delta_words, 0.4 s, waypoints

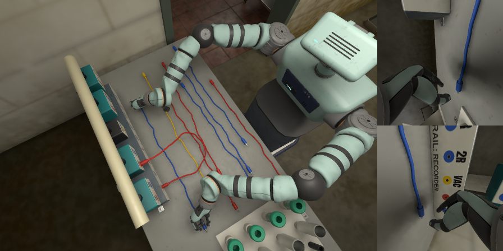R -264 860 435, -37 70 62, -86 0 -51, 12, tips 13 22 105, 13 57 105, 5 37 62. L 43 860 -109, 34 69 -64, 88 0 47, 11, tips 13 -22 104, 13 -57 105, 5 -36 63. Base. Camera 912, -2 94 34, 100 2 0

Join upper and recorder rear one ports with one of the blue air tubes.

R down 35 cw 1 open 1t500500500i499500500m500500500 L down 35 near 2 tipaway 0 close 1t500500500i500499500m500500500 B500500500
